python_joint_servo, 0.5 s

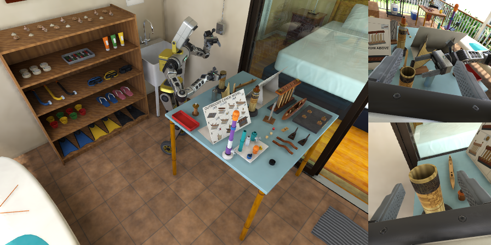R joints 63 45 -71 121 -127 22 21, 452 26 1123, 44 88 -20, 90 -45 1, 86. L joints 33 50 24 140 -80 74 13, 337 183 1306, 60 -78 -15, -79 -61 5, 83. Torso joints 465. Base. Camera 832 -1802 2211, -28 68 -68, 93 38 0
right.servo_j([1.105, 0.792, -1.236, 2.115, -2.224, 0.380, 0.369])
right.gripper.move(0.086)
left.servo_j([0.578, 0.878, 0.414, 2.449, -1.397, 1.300, 0.226])
left.gripper.move(0.083)
torso.move(0.465)
base.move(0.000, 0.000, 0.000)

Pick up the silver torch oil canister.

right.servo_j([1.474, 0.892, -1.291, 2.044, -1.587, 0.601, 0.056])
left.servo_j([0.542, 0.712, -0.021, 2.407, -1.538, 1.190, -0.050])
left.gripper.move(0.078)
